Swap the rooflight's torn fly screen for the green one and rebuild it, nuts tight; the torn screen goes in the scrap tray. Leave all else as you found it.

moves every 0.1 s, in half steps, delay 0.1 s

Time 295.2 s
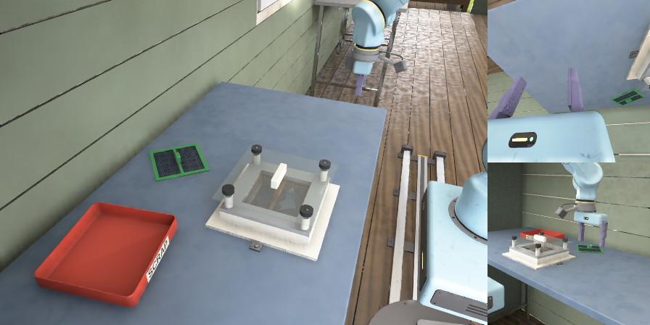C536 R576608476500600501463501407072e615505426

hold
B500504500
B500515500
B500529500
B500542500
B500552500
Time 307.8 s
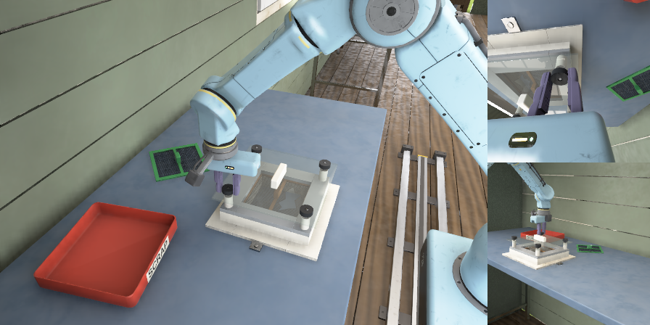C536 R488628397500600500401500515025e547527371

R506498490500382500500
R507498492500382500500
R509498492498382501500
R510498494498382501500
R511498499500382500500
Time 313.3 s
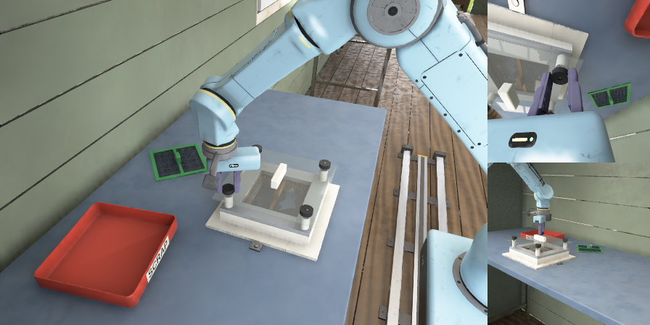C536 R488627396500600500402500479025e547526371

R507500492498382501500
R510500494499382503500
R511500496499382503500
R511500499498382501500
R512500500498382501500e523504544
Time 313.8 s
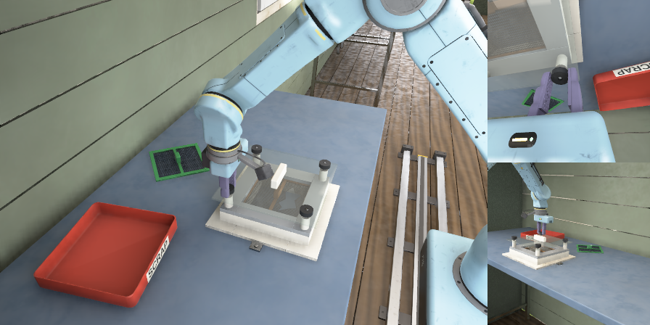C536 R490627394500600501476501403025e552525379

R511500503498384501500e524504546
R510500506498386501500
R508500507497388499500
R508500509497388499500
R504500511497388499500
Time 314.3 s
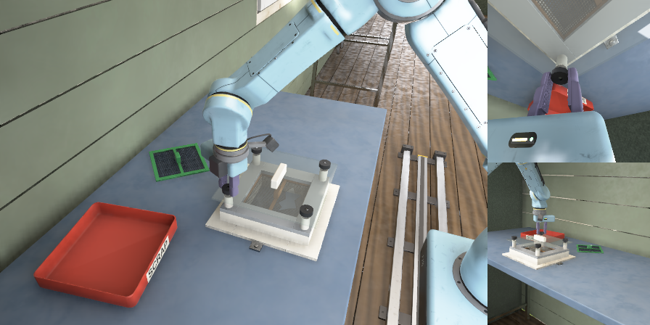C536 R493627395500600501574501433025e558526390

R503500510497392499500
R501500511497394499500
R499500510499392498500
R499500510499412498510
R504500507499454498500
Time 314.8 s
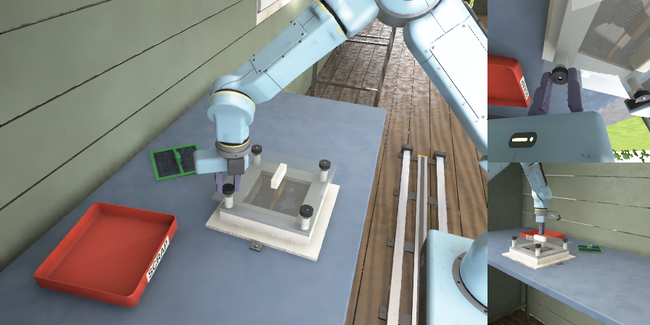C536 R494627398499600501596500528025e561529400

R508500502499506498500
R508502493500560500500
R504500486500592500500
R500500484500604500500
R498500485500606500500
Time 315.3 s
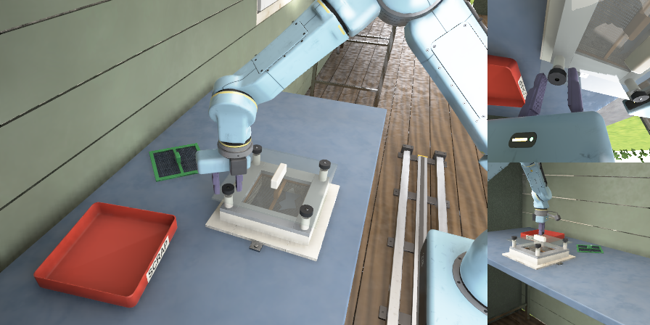C536 R495627397500600500600500510035e561528398

R494500485500608500500e486490467
R492500486502612499500e483492466
R489500488502614499500
R487500489500614500500
R485500495500612500500
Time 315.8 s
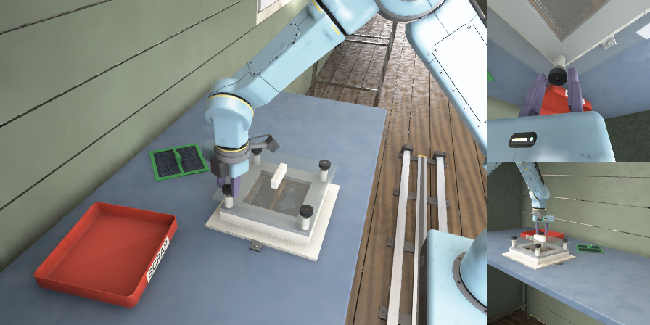C536 R493627394500600500559500419035e557525388

R483500498502616499500
R481500499502618499500
R483500503500616500500
R486500508500616500500
R486500512500618500500
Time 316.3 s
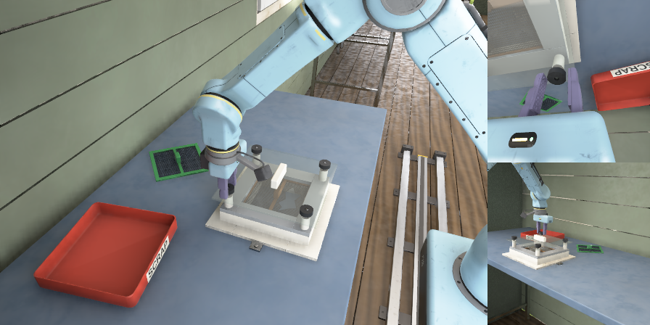C536 R489627393500600500456500410035e551525378

R490500515500618500500
R493502516500616500500
R497500515502618499500
R500500516499618498500
R505500518500616500500
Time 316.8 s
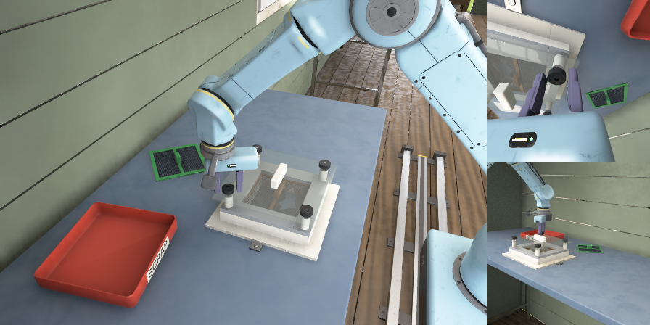C536 R487627397500600501400500500035e546527369

R509500516500618500500
R511500512500618500500e489506472
R513500511500616500465e489506472
R512500505500582500500e493504476
R506500494e498500488
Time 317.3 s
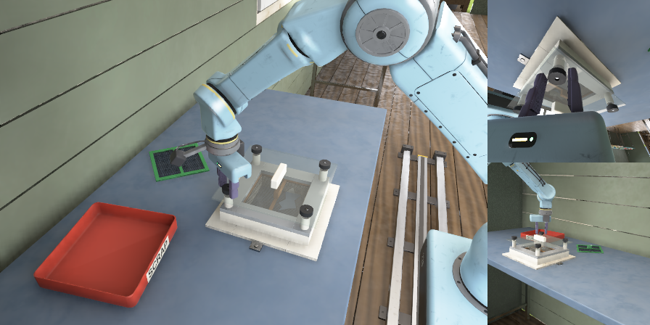C536 R489627401500600500455500589034e543529361

R499500494500470500500
R493502495500416500500
R492500493500390500500
R492500491500384500500
R496500489500380500500
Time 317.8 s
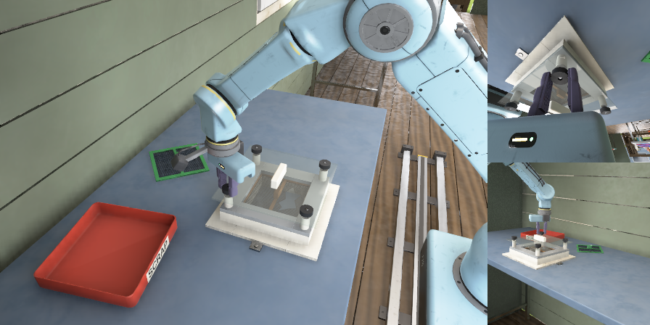C536 R488627399500600500427500568025e544528363

R498500488500380500500
R500500488500382500500
R503500489498382501500
R506500490498384501500
R507500492500382500500
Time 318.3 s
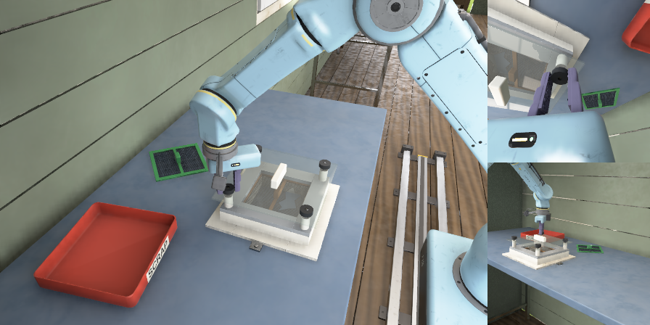C536 R488627396500600500407500464025e548526372

R509500492498382501500
R510500494498382501500
R511500499498382501500
R512500500498382501500e523502544
R511500503498384501500
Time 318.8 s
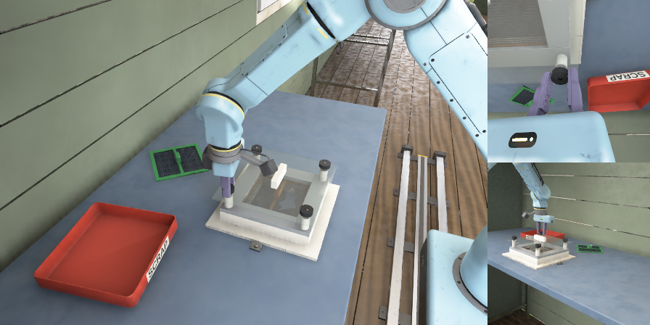C536 R491627394500600500491501400025e553525381

R510500506498386501500
R508500507498388501500
R508498509498388501500
R506498510497388499500
R503498510497390499500
